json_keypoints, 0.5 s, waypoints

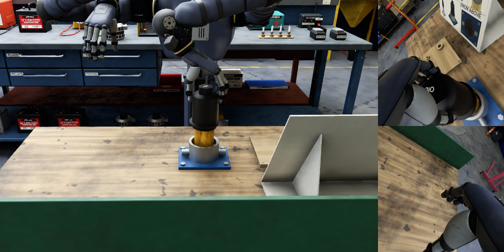R 472 -190 290, 0 0 -100, 100 0 0, 96, tips 15 -12 123, 21 106 124, 4 106 125, -13 107 122, -28 104 102. L 550 120 197, 0 -1 -100, 17 -99 1, 64, tips 15 -9 125, 21 -87 125, 4 -88 125, -12 -82 122, -28 -84 109. Camera 1455 265 551, -88 -18 -43, -21 98 1
{"right": {"points": [472.4, -190.0, 409.6, 414.4, -190.0, 289.6, 530.4, -190.0, 289.6], "thumb": [14.9, -12.0, 123.1], "index": [21.1, 105.6, 124.2], "middle": [3.9, 106.3, 125.3], "ring": [-12.5, 106.7, 121.6], "little": [-28.1, 104.3, 102.2]}, "left": {"points": [550.3, 121.4, 317.2, 557.1, 79.0, 197.7, 542.9, 161.4, 196.8], "thumb": [15.5, -9.1, 124.7], "index": [21.0, -87.4, 125.5], "middle": [3.9, -88.0, 125.5], "ring": [-12.4, -81.5, 121.9], "little": [-27.5, -83.7, 109.2]}}

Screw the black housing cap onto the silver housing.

{"right": {"points": [472.4, -190.0, 409.5, 414.3, -190.0, 289.5, 530.3, -190.1, 289.5]}, "left": {"points": [548.9, 122.5, 272.7, 569.6, 93.9, 153.0, 528.8, 149.1, 152.4], "thumb": [16.1, -44.1, 117.7], "index": [19.9, -68.1, 123.7], "middle": [4.5, -74.6, 123.5], "ring": [-12.6, -78.5, 121.4]}}
